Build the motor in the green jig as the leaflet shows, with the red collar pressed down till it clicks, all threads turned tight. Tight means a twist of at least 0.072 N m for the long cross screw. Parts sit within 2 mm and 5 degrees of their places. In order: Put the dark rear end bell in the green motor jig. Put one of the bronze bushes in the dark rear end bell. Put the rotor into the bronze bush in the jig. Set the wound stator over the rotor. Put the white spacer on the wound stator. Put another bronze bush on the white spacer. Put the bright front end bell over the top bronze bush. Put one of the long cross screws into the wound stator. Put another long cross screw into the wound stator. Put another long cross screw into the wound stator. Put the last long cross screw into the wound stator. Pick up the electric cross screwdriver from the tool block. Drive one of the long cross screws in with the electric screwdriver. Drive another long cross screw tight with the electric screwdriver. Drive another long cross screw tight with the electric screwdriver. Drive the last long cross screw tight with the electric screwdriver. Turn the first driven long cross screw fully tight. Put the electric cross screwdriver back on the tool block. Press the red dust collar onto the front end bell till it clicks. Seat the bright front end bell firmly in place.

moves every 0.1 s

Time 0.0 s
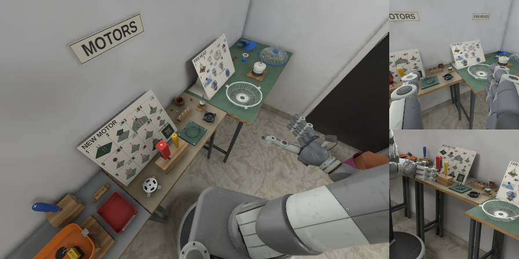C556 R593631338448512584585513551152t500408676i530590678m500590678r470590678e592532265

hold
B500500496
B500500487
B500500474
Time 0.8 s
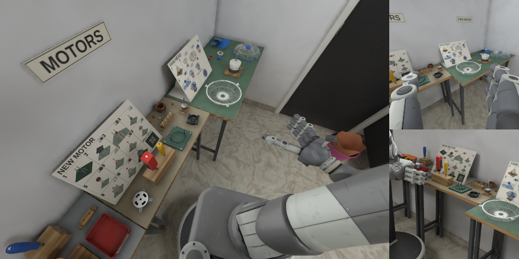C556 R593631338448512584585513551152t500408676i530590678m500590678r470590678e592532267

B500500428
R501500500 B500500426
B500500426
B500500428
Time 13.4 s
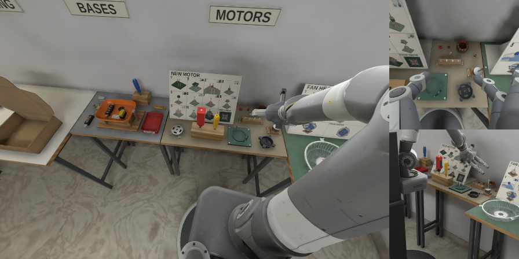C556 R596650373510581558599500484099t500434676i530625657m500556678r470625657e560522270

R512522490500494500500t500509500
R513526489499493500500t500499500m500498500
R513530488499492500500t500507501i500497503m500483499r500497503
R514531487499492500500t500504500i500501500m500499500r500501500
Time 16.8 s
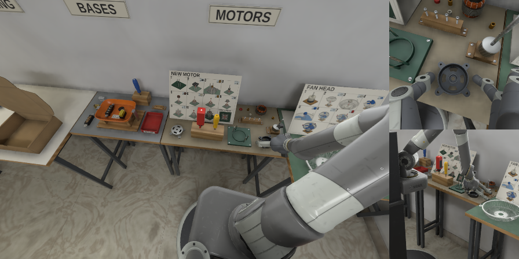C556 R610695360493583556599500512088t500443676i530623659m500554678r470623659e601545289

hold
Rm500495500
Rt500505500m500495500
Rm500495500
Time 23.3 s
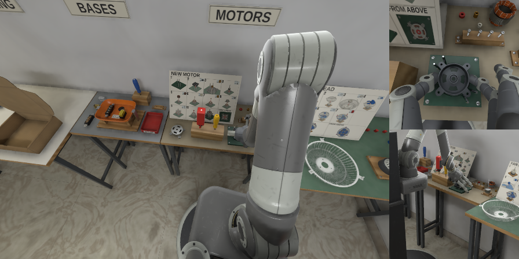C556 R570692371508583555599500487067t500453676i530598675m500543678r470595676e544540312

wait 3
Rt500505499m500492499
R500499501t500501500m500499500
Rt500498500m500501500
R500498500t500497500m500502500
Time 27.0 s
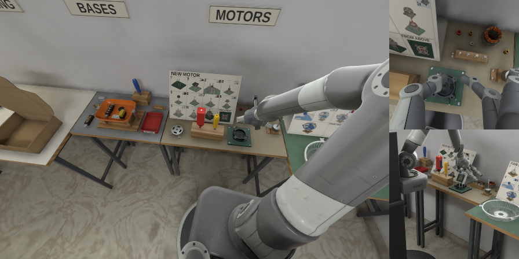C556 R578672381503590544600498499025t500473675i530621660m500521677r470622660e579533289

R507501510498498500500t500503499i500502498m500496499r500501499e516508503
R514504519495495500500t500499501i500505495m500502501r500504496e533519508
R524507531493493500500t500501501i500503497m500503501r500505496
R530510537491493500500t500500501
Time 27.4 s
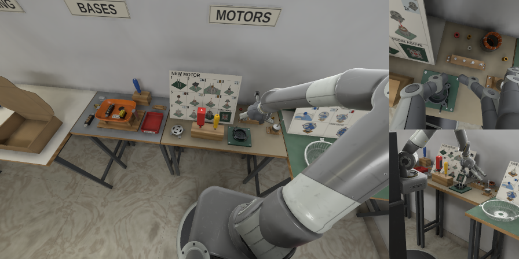C556 R584674390500593538600498505024t500474675i530619662m500521677r470621661e593542293

R532510536491492499500i500503497r500505496
R534509530491492498500i500506494r500502498
R539509524491492498500
R543510518492492497500i500507494
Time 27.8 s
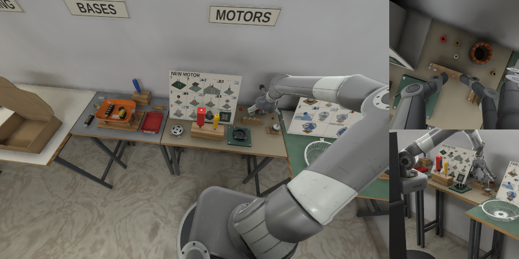C556 R600678403498597523598498518025t500474676i530618662m500523678r470623658e609561302

R545510512492492496500r500502498
R546509508491492496500i500504497e516537513
R547510507491492496500i500503497r500503497
R545510507492492496500
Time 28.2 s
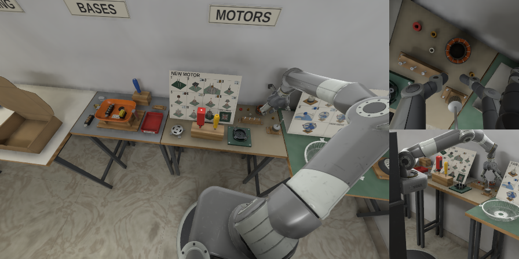C556 R620683407500600510595497531025t500474676i530623658m500523678r470623659e616577308

R537508507493493497500e503532516
R527505505495496497500e502525511
R518504503497497498500e501517507
R508501501e501508503
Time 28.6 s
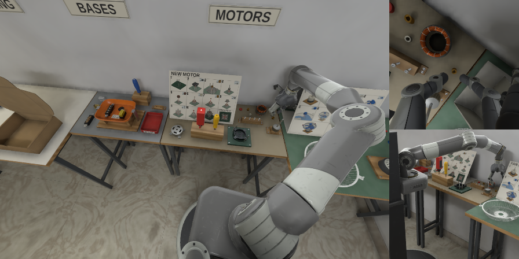C556 R633686409502600501592497539025t500474676i530625657m500523678r470622659e617589314

R503500500
R501499500
hold
hold
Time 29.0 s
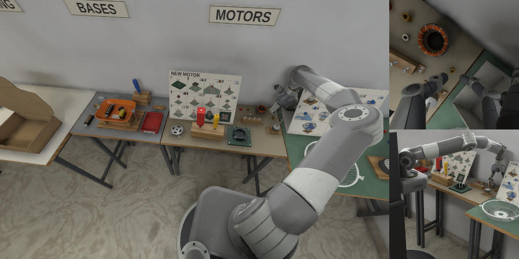C556 R634685409503600501592497539026t500474676i530625656m500523678r470622659e617589314

hold
hold
R500503500
R499508499
R499513499
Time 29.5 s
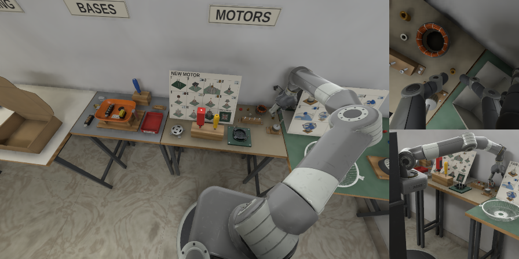C556 R634688408503600501592497539026t500474676i530625656m500523678r470622659e617590314

R499516499500501499500
R499517500
R499515500
R499509500
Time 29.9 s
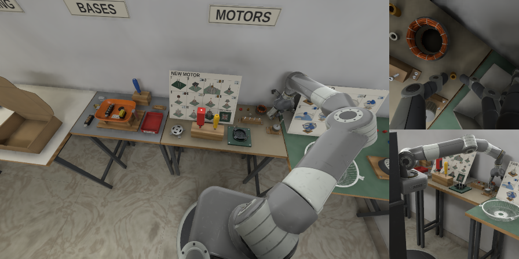C556 R633695408504600501592496538026t500474676i530625656m500523678r470622659e617593315

R499504500
hold
R500501500
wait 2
Rt500505500m500495500r500502498
hold
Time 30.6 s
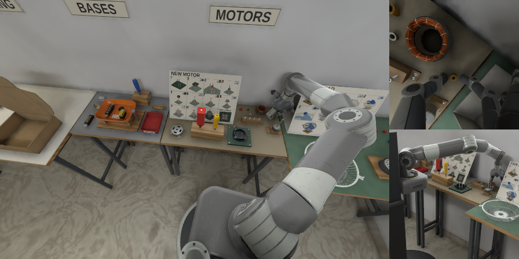C556 R633695408504600501592496538024t500475676i530625656m500522678r470622659e617593315

Rm500495500
Rt500505500m500495500r500503497
Rt500505500m500495500
Rm500495500
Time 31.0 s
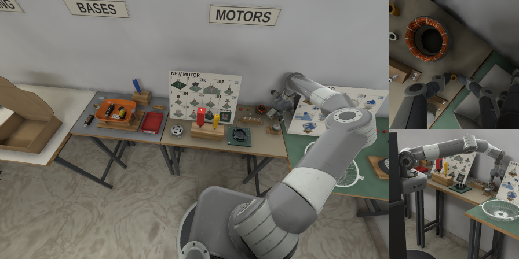C556 R633695408504600501592496538013t500480676i530625656m500516679r470621660e617593315

Rt500501499i500499501m500497498
Rt500504498i500494505m500492496r500500499
Ri500493506r500496503
Ri500492506m500493498r500495504
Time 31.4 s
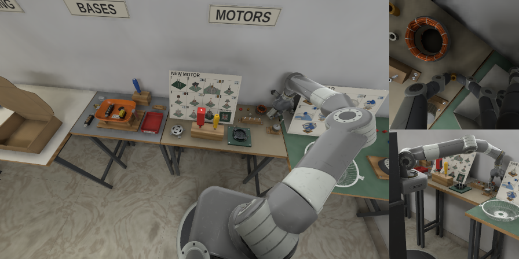C556 R633695408504600501592496538012t500480676i530620661m500515677r470615665e617593315

Rt500505498i500492506r500496503
Ri500492506
Ri500492505r500499500
R500499500i500492505
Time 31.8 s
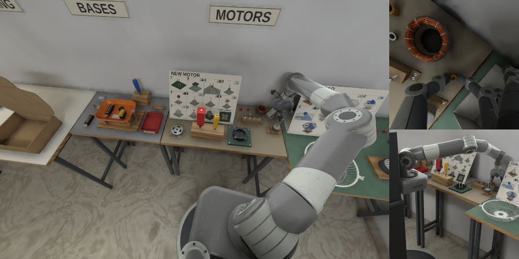C556 R633695408504600501592496538012t500480675i530609668m500515678r470608670e617593315

R500497500i500492505
R499494499i500493504r500504497
R497490498i500494503
R491487495
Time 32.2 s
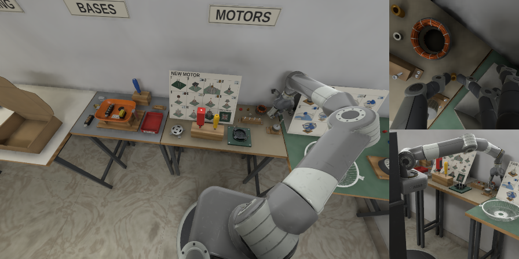C556 R632692408504600501592496538012t500480675i530601673m500515678r470606672e617592314

R483485491
R474484485
R465484480
R459485477
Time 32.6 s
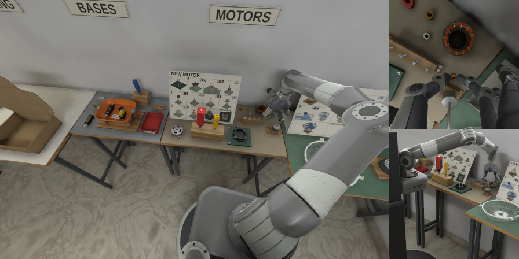C556 R619685400504600502592495538012t500480675i530600673m500515678r470606672e617580309

R458485476499501501500
R457487476
R456490475499501501500
R456494475
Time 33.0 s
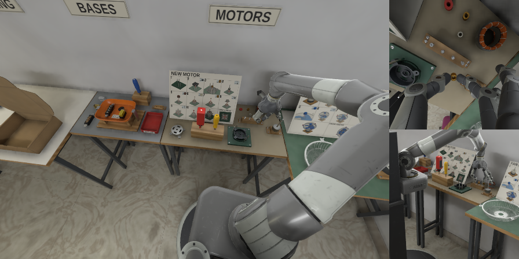C556 R600680390504600501593496537012t500480675i530600673m500515678r470606672e613567303

R455498475
R455501475500501500500
R455502475
R459502477
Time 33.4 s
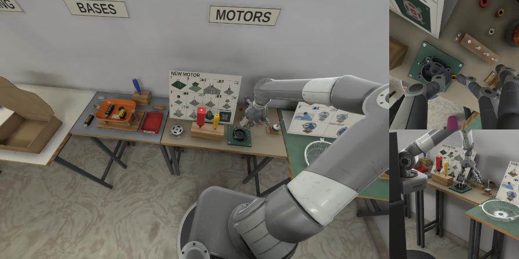C556 R580681379505600502593495536012t500480675i530600673m500515678r470606672e607557301

R466504480499500501500
R475505486
R485504492
R493502496
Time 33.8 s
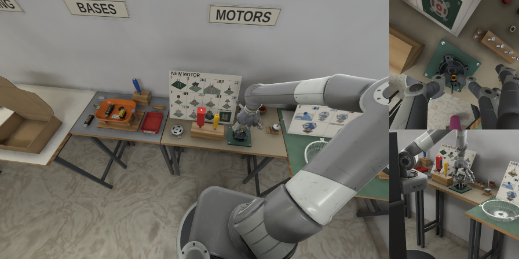C556 R571683373504600501593496536012t500480675i530600673m500515678r470606672e602554301

R498501498
hold
R500500500
hold
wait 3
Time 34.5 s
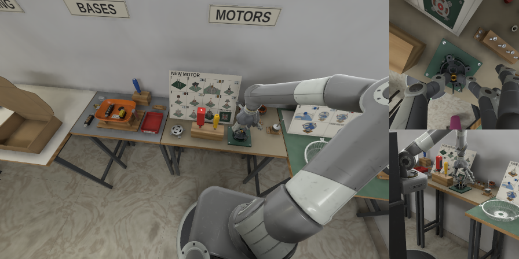C556 R571683373504600501593496536012t500480675i530600673m500515678r470606672e602554301

R500500500500501500500
hold
R500501501
R500502501
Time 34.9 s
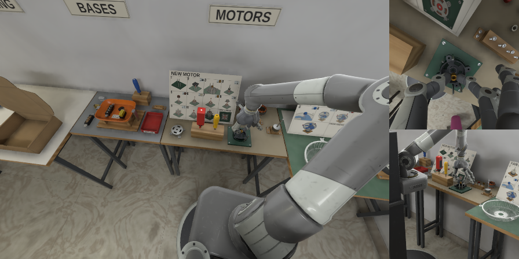C556 R571683373504600501594496535012t500480675i530600673m500515678r470606672e602554302

R500505500
R500508500
R500510500
R500511500
